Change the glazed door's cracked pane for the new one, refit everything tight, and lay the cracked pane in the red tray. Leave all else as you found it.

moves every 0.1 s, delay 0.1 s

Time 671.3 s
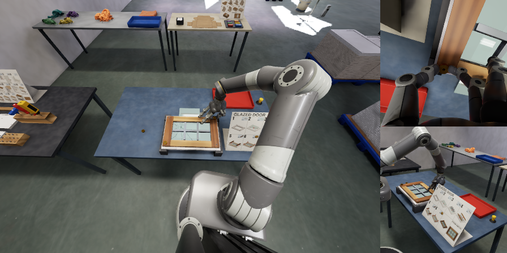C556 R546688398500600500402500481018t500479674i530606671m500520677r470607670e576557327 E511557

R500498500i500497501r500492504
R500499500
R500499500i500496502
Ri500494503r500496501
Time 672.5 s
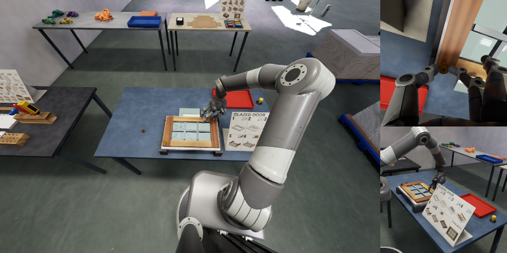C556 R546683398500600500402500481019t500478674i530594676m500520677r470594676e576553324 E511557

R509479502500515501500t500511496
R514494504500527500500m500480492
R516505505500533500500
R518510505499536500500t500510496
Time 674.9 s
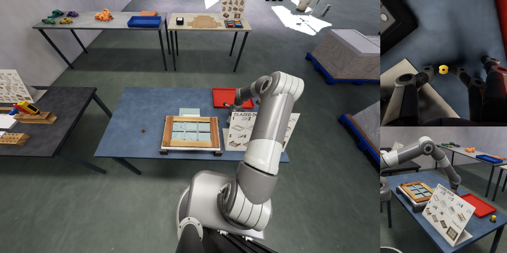C556 R584713408500600500560500580019t500478675i530594676m500520677r470594676e574573339 E511557

hold
R500500500t500505498m500491497
Rt500501500m500499500
Rt500499500m500501500
R500498500t500497500m500502500
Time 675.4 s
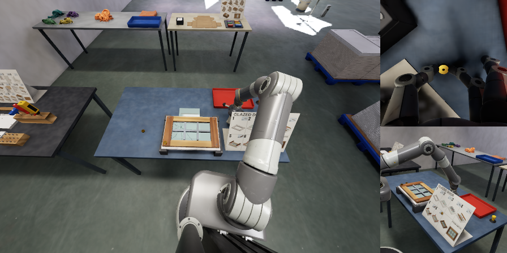C556 R584713408500600500560500580021t500477675i530594676m500521678r470594676e574573339 E511557

R500489500t500496500m500503500
R500477500t500493500i500509496m500507500r500509496
R499462500i500519490m500507500r500519490
R499451499t500495500i500523486m500506500r500518490e499472482
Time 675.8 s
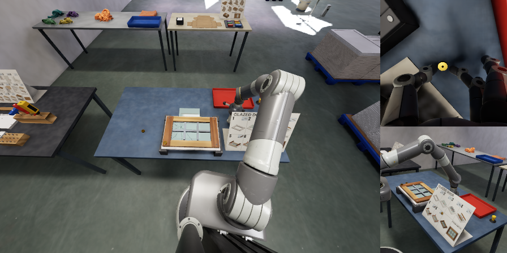C556 R584706408500600500560500580031t500472675i530599674m500526678r470599674e573567336 E511557

R497444499t500497501i500518487r500516490
R493444495i500511491r500513491
R477453489499504501500i500507494r500510492
R461466482499508501500i500505496r500506495
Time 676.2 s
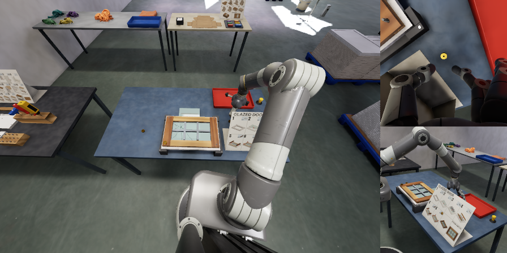C556 R581682406500600501561499579039t500468676i530621660m500530678r470620661e569552326 E511557

R451481476499510500500r500503497
R447492474499510500500
R445497473499510500500r500501499
R445497473499510500500
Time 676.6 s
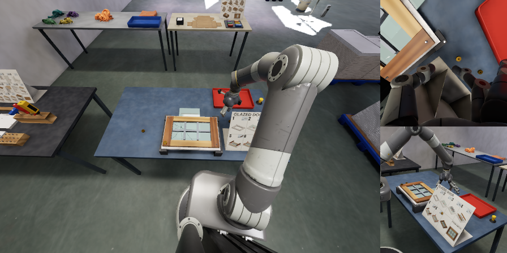C556 R559674396500600501572499569040t500468676i530625657m500530678r470624657e556541318 E511557

R446497473499510500500
R446498473499510501500
R446498474500510501500
R446497474500510500500
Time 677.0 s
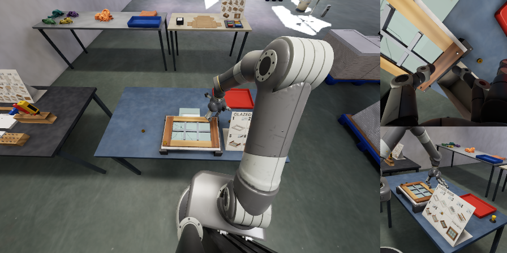C556 R534673384500600500582500557040t500468676i530625657m500530678r470625657e544535312 E511557

R446497474500510500500e479492489
R446497473499510501500
R447497474499510501500
R445498473500509500500
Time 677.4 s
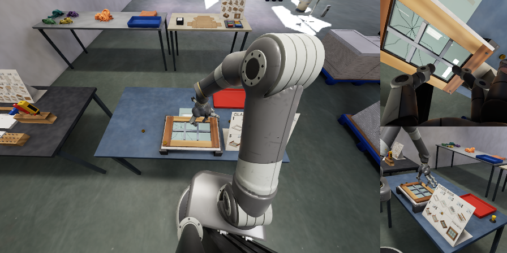C556 R509672373500600500591500542040t500468676i530625657m500530678r470625657e534533307 E511557

R445497474500509500500
R446497473500510501500
R447498474500510501500
R447498474499510500500
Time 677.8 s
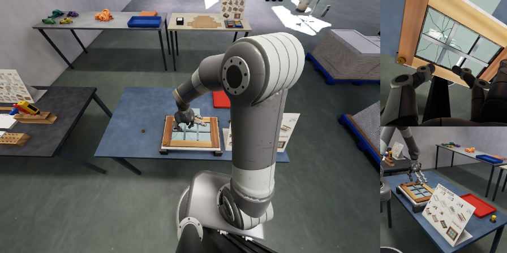C556 R485671362500600501596500528040t500468676i530625657m500530678r470625657e523532303 E511557

R446498473499510500500
R448500474500509501500
R461516481500507501500
R475533489500504501500
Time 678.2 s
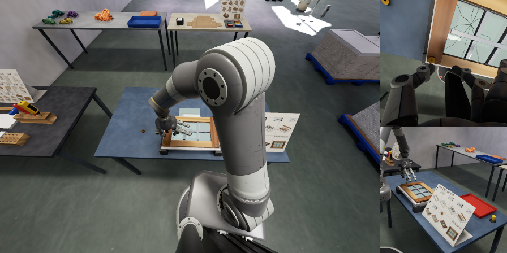C556 R461671351500600500599500513040t500468676i530625657m500530678r470625657e511535302 E511557

R489537495
R498530499
R502521499
R501513500e498507508
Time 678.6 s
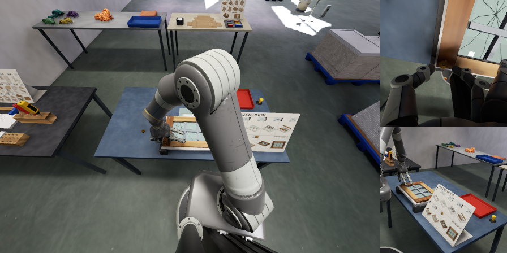C556 R457686349500600500599500511040t500468676i530625657m500530678r470625657e504541308 E511557

R500506500500500500500
hold
R501500500
R501500500
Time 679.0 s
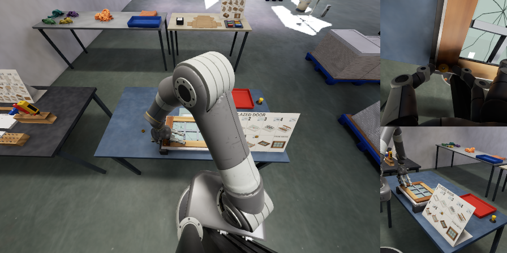C556 R457688348500600500599500511040t500468676i530625657m500530678r470625657e504542309 E511557

hold
hold
hold
R500501500500501500500
R500501501t500509500m500492500
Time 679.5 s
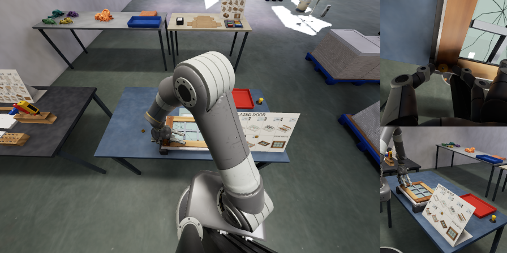C556 R457688348500600500599500510040t500468676i530625657m500530678r470625657e504542309 E511557

Rt500512500m500489500
Rt500512500m500489500
Rt500503499m500497499
Rt500508497i500496504m500489496r500495504
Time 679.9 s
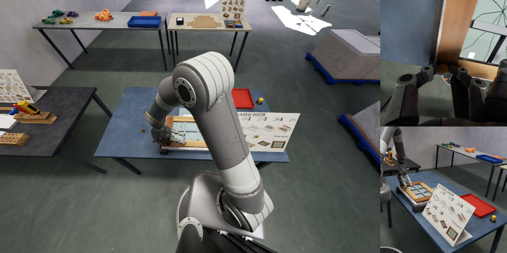C556 R457688349500600500599500510022t500476677i530625657m500521678r470625657e504542309 E511557

Rt500515493i500493506m500478490r500493506
Rt500517493i500493506m500476489r500493506
Rt500511496i500492506m500486495r500492506
R501500500501488500500t500507498i500492506m500491497r500492506
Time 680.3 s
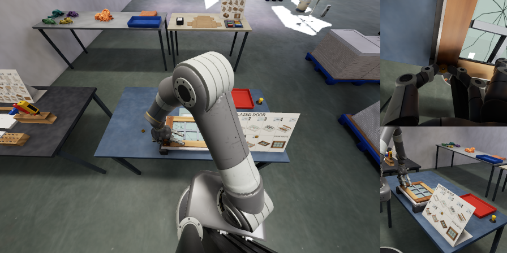C556 R457689349500600500599500510018t500477675i530617663m500519676r470617663e504542309 E511557

R501500500501466500500i500492506r500492506
R501500499500451500500t500508497i500492505m500489496r500492505
R501500500499447500500t500511496i500492505m500486495r500492505
R501500500500447499500t500513495i500494504m500483493r500492505
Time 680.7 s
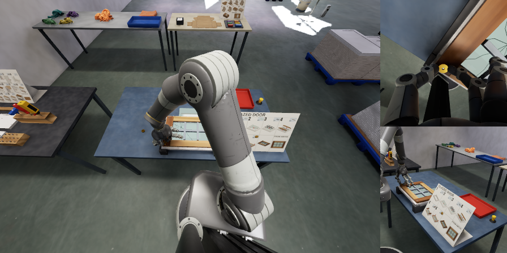C556 R457688349500600500572500570019t500477675i530607670m500519677r470607670e509543313 E511557

R501500499500447500500t500515494i500493504m500480492r500492505e515505515
R501500499500447500500t500517493i500495502m500478490
R501500500500447500500t500517492i500498501m500474488
R501500500500446499500t500517493i500497501m500475488r500499500
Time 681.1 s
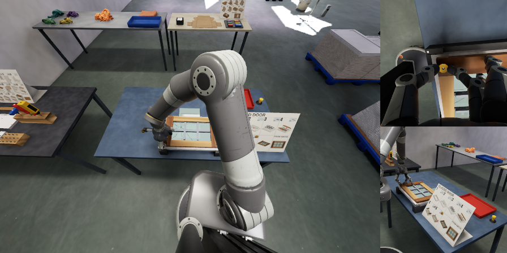C556 R457688349499600501497499600016t500479674i530600674m500518676r470599675e515545319 E511557

R501501500500446499500i500496502m500475489
R501503499499447499500t500510497i500498501m500487496
R501504498499447499500t500506499m500486495e514511516
R502504498499448500500i500501499m500484493
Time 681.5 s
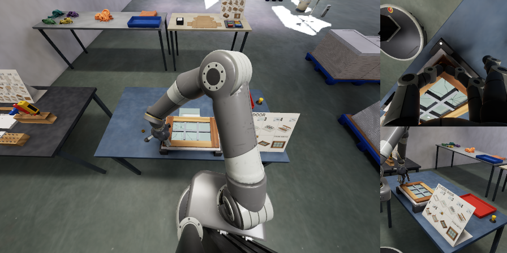C556 R456687349500600501423499564003t500487672i530598675m500513675r470599675e521547324 E511557

R502504499499449500500t500507498m500483493
R502505499500449499500t500508497m500482492
R502505499500450499500m500481491r500499500
R503505500499450499500t500509496i500499501m500480490r500498501
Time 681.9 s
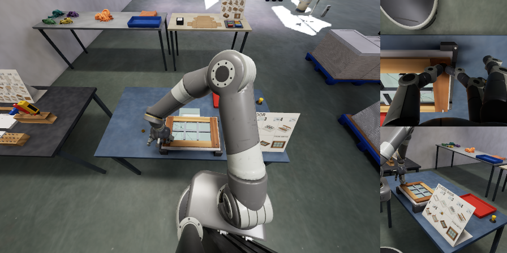C556 R456687349500600501400500490003t500487672i530599674m500513675r470599675e526551329 E511557

R503505500499451499500e512512514
R503505500500452500500t500510495i500497501m500478489r500498501e514515516
R503505501500452500500e512513513
R503505501500452499500e508512510
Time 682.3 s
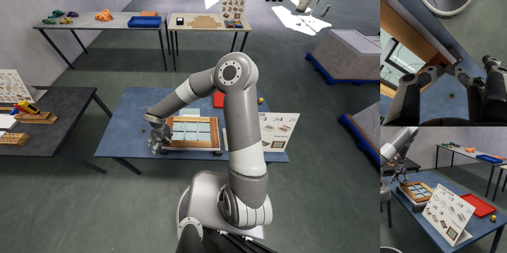C556 R456687349499600501435500424003t500487672i530596676m500514675r470597676e531555334 E511557

R503505501500452499500i500499501r500498501
R503505502500452499500
R502505502500452499500t500507497i500504498m500483492r500503498e508513511
R502505502500452499500t500497501i500516491m500496499r500516491e510516512
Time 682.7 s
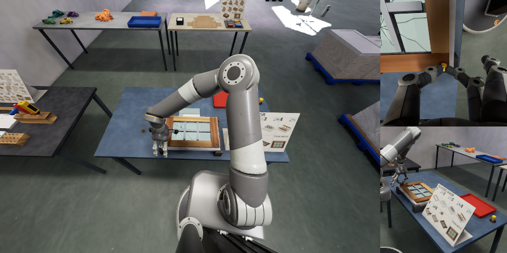C556 R456687349499600500505500400003t500487672i530596676m500513675r470596676e535559337 E511557

R502505502500476499500t500487503i500521488m500509502r500521488e500504503
R502506502500518499500t500485504i500521487m500513503r500521487e481483486
R501506502500545500500t500482505i500514489m500515504r500515489e467470472
R501505502500552500500t500480506i500507494m500511503r500508493e472476475
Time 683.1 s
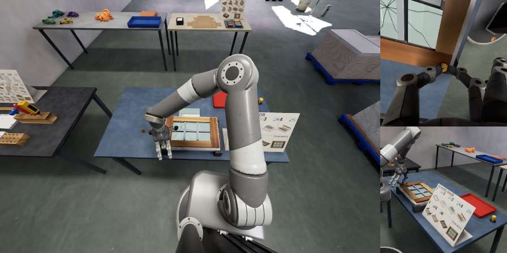C556 R456687348500600500495500400016t500485671i530619662m500524678r470620661e529553332 E511557

R502504503500553500500t500478506i500505496m500503501r500505496
R501503502499553500500t500484504m500499500r500504496
R500499499500552500500t500499500i500504496r500503497
R500500499500552500500t500504499
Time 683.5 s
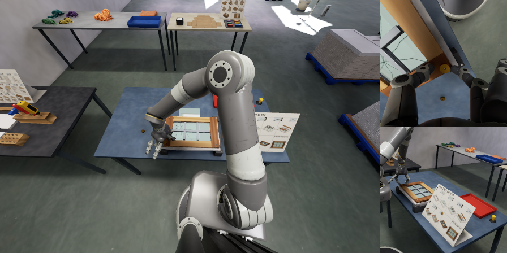C556 R457689349500600500424500435039t500464677i530623658m500527678r470624657e522549326 E511557

R500500500500553500500t500507499
R500499500500553500500t500505499
R500499499500553500500
R500500500500553501500
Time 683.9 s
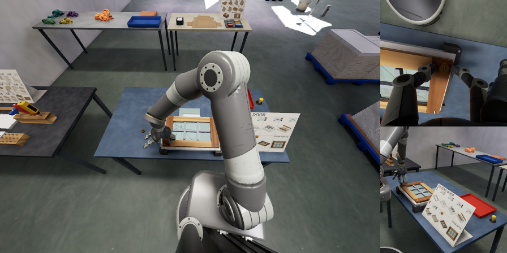C556 R457688349500600500401500513033t500471676i530625657m500527678r470625657e516546320 E511557

R500500500500553501500
R500500500500552500500
R500500499500552500500
R500500500500553500500
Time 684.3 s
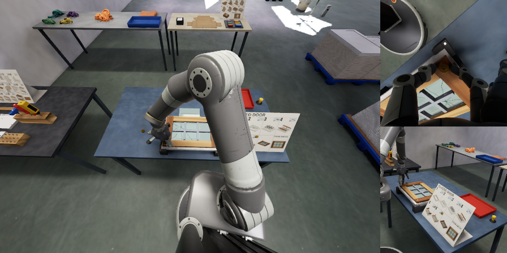C556 R457689349500600500443500582032t500471676i530625657m500527678r470625657e510543315 E511557

R501500500500553500500
R501500500500553500500
R500500499500553500500
R499500500500552500500
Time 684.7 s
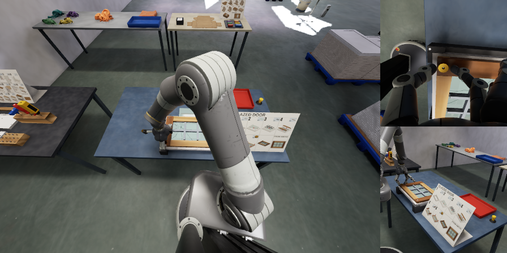C556 R457689349500600500523500597032t500471676i530625657m500527678r470625657e504542309 E511557

R500500500501552500500
R500499500501553500500
R500499499500553500500t500505500m500494500
R500500500500553500500e489500489
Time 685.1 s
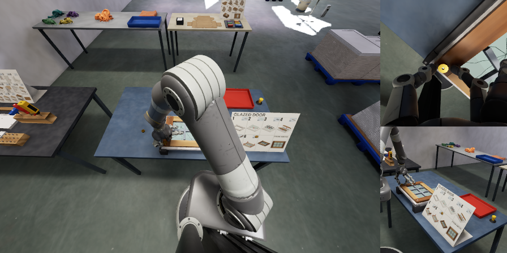C556 R457688349500600500587500549030t500472676i530625657m500525678r470625657e497542303 E511557

R500500500500544500500t500505500m500494500
R501500500500522500500t500505500m500494500
R500500500500505500500t500503499m500495498
R500500500500500500500t500510496i500495504m500484493r500495504
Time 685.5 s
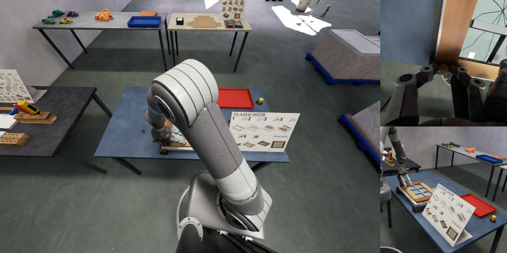C556 R457688349500600500600500510021t500476676i530625657m500520679r470625657e495542301 E511557

Rt500517492i500493506m500473487r500493506
R500500500501491500500t500519492i500493506m500471486r500493506
R500500500501470500500t500518493i500492506m500472488r500492506
R501499500500453500500t500516494i500492506m500473488r500492506
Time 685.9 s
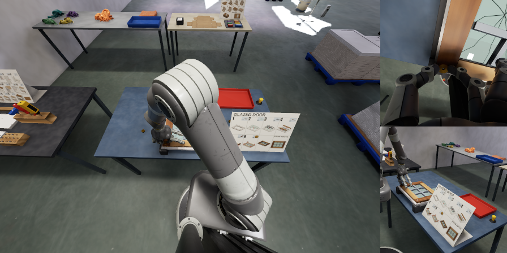C556 R457689349500600501595500531018t500478675i530617663m500519678r470617663e497542302 E511557

R501500500500447500500i500492505m500474489r500492506
R501500500500446500500i500492505m500475489r500492505
R501500500500446499500i500492505r500492505
R501500500500447499500t500515494i500492505r500492505
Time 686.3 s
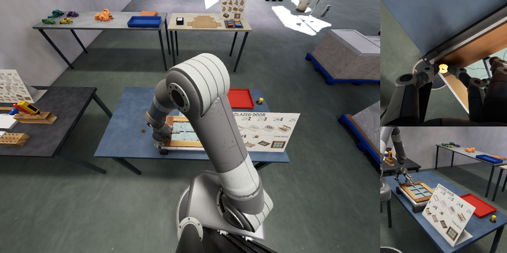C556 R457689349500600501541499591018t500478675i530607670m500519678r470607670e503542308 E511557

R501500500500447500500i500492505r500492505
R501500500499447500500i500491504m500476490r500493504
R501500500499447500500i500493503r500496502
R501500500500447500500
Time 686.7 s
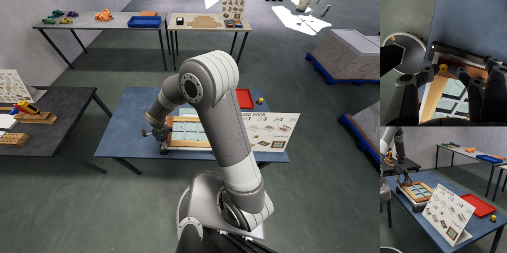C556 R457688349500600500460500591018t500478675i530597675m500519678r470599675e509543314 E511557

R502500500500448500500i500498501r500498501
R502500500500447499500
R501500500500447499500
R501500500500447500500
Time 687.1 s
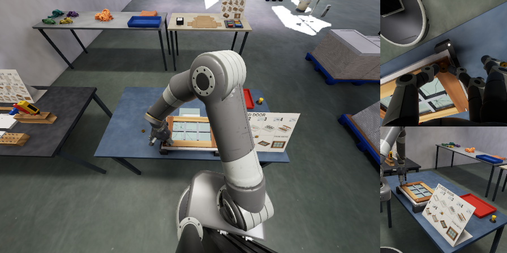C556 R457688349500600500405500532018t500478675i530595676m500519678r470597676e515545319 E511557

R502500500500447500500
R502500500500448500500
R501500501500448500500
R501500501500447500500
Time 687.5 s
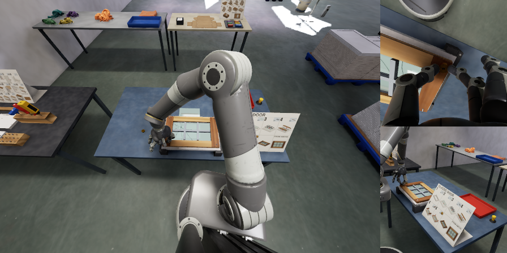C556 R457688349499600500413500452018t500478675i530595676m500519678r470597676e521547324 E511557

R501500501500448499500
R501500501500449499500e513510513
R501500501500450500500
R501500501500450500500t500510497m500482493
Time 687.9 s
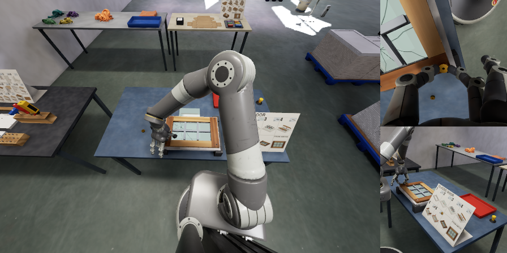C556 R457688348500600500474500403018t500479675i530595676m500519678r470597676e526551329 E511557

R501501501500451500500t500503499m500495498
R501501501500456500500t500499500m500501500e510509510
R501501500500491500500t500498500m500502500e495497496
R501501500500531500500t500496500m500502500
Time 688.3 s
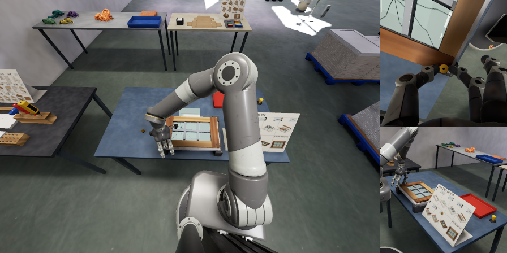C556 R457688348500600500525500403022t500477675i530595676m500522678r470597676e528553331 E511557

R499500499500548500500t500496500m500502500
R500500500500551500500
R501500501500552500500
R500499499500553500500t500501500
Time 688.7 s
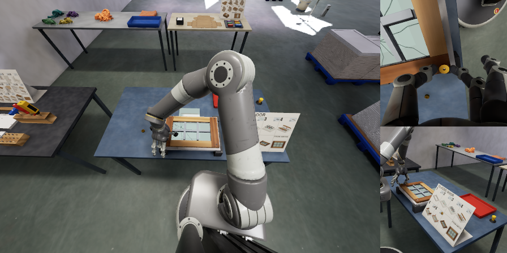C556 R457688349500600500450500414028t500474675i530595676m500525679r470597676e523549326 E511557

R500500499500553500500t500501500
R500500500500553500500t500499500i500514493m500501499r500513492
R500500500500553500500i500517491r500517490
R500499500500553500500i500517490r500516490
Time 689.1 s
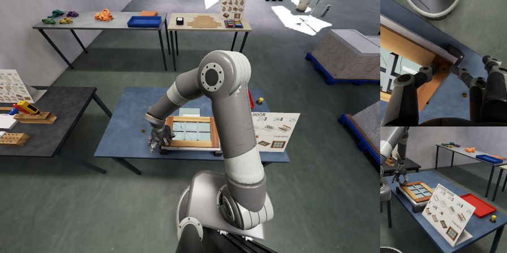C556 R457688349500600501402500479028t500473675i530605671m500525678r470607670e517546321 E511557

R501499499500553500500i500515490m500501500r500514490
R500500500500553500500t500499501i500512491r500511492
R500500500500553501500i500509493r500508493
R500500500500553501500i500505495r500504496
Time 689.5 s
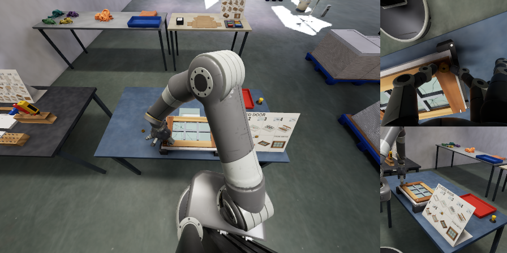C556 R457688349500600500419500559030t500472676i530621660m500525678r470622659e511543315 E511557

R500499500500553500500i500503497r500503497
R500499499500552500500i500502498r500503497
R500500499500552500500r500503497
R501500500500553500500r500503497
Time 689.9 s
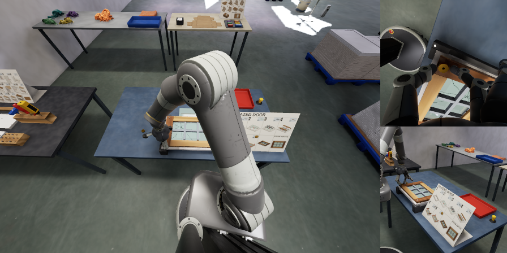C556 R457688349500600500489500599030t500472676i530624657m500526678r470619662e505542310 E511557

R500500500500553500500r500503497
R500500500500553500500r500503497
R500500500500552500500r500503497
R500500500501553500500t500502500m500499501r500508493
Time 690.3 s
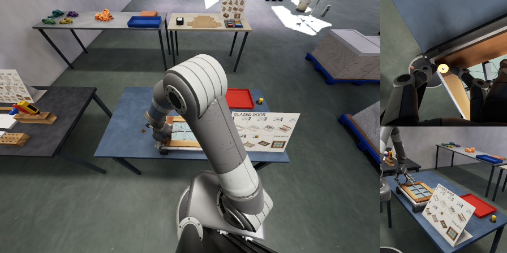C556 R457688349500600500566500575030t500472676i530625657m500526678r470616664e499542304 E511557

R500500500501553500500t500505500m500496501
R500500499500552500500t500505500m500495500
R500500500500536500500t500505500m500494500
R500500501500514500500t500501500m500494500
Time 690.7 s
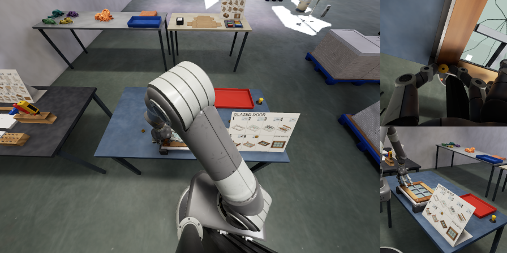C556 R457688349500600500599500512022t500476676i530625657m500521678r470622660e493542298 E511557

R501500500t500503499i500499501m500495498r500503498
Rt500509496i500494505m500486494r500499500
R500500500501498500500t500516494i500493506m500479490r500495504
R500500500500483500500t500517493i500492506m500477490r500492506
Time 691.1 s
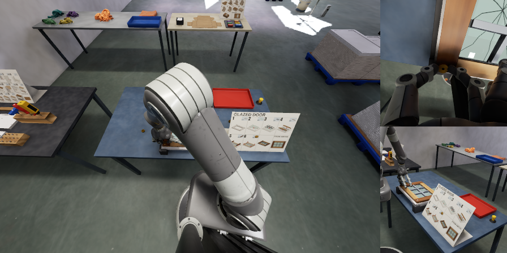C556 R457689349500600500599500510019t500477676i530620661m500519678r470620660e493542298 E511557

R500499500500461500500i500492506m500477490r500492506
R501499500500449500500t500516494i500492506r500492506
R501499500500447500500i500492505r500492505
R501499500500447500500i500492505r500492505
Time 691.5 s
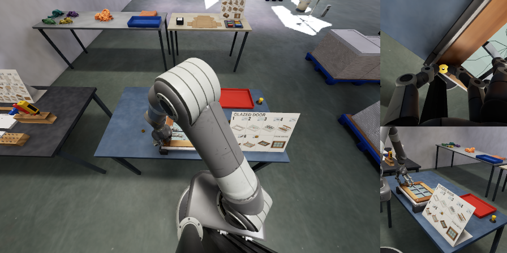C556 R457688349500600500569500573018t500478675i530611667m500519678r470611668e498542303 E511557

R501499500500447500500i500492505r500492505
R501499500500447500500i500492505r500492505
R501499500500447500500i500492505r500492505
R501499500500447500500i500492504r500493503
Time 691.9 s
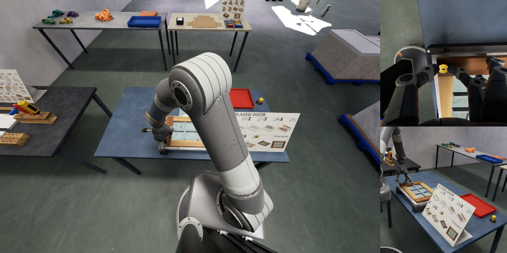C556 R457688349500600501492499600018t500478675i530601673m500519678r470601674e504542309 E511557

R501499500500447499500
R501499500500447499500
R501500500500447500500i500498501r500498501
R501499500500447500500
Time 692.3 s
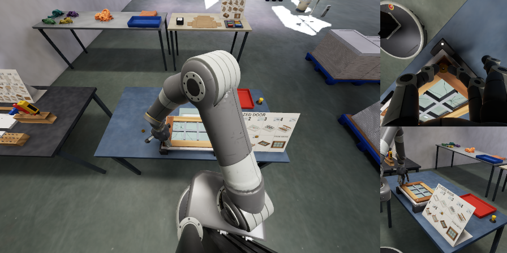C556 R457688349500600501421499561018t500478675i530596676m500519678r470596675e510543314 E511557

R501499500500447500500
R501500500500447500500
R501500500500447500500
R501499500500447499500
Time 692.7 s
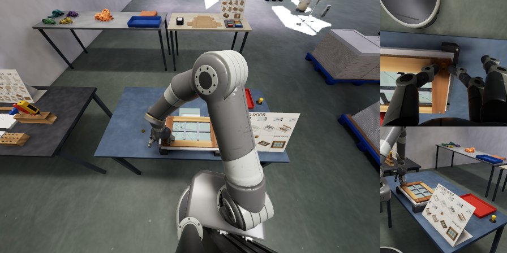C556 R457688349499600501402500482018t500478675i530595676m500519678r470595676e516545320 E511557

R501499501500447499500
R501500500500447500500
R501500500500447500500
R501500500500448500500
